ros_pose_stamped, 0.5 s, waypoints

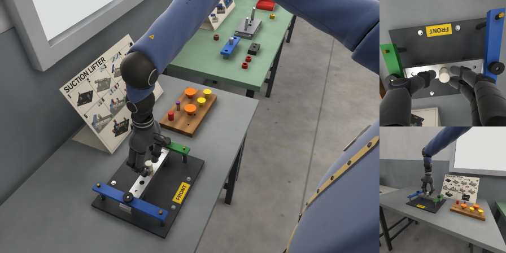R 641 86 107, 0 2 -100, -6 100 2, 30, tips 0 -27 176, 15 25 178, -15 25 178. Base. Camera 180 466 856, 43 -56 -71, -79 -61 0
pose: {position: {x: 0.6408, y: 0.0855, z: 0.1069}, orientation: {x: 0.029, y: -1.000, z: -0.008, w: 0.002}}
gripper: {position: 0.0296}
thumb: {thumb_x: 0.0000, thumb_y: -0.0268, thumb_z: 0.1764}
index: {index_x: 0.0152, index_y: 0.0253, index_z: 0.1781}
middle: {middle_x: -0.0152, middle_y: 0.0253, middle_z: 0.1779}
base: {forward: 0.0000, left: 0.0000, turn_left: 0.000}

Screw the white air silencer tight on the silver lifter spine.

pose: {position: {x: 0.6433, y: 0.0871, z: 0.1067}, orientation: {x: 0.483, y: -0.875, z: -0.009, w: 0.004}}
gripper: {position: 0.0281}
thumb: {thumb_x: 0.0000, thumb_y: -0.0263, thumb_z: 0.1767}
index: {index_x: 0.0152, index_y: 0.0233, index_z: 0.1781}
middle: {middle_x: -0.0152, middle_y: 0.0249, middle_z: 0.1780}
base: {forward: 0.0000, left: -0.0001, turn_left: 0.000}
